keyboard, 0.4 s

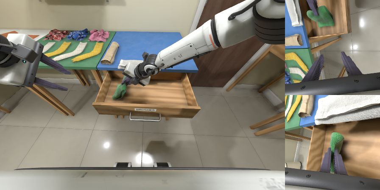R -106 414 419, -57 74 36, 78 62 -4, 9. L -316 271 290, 2 89 45, -5 45 -89, 59. Base. Head 0 52. Camera 1180, 0 78 62, 100 0 0

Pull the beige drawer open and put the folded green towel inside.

R> d12 f11 w1 j1 x4
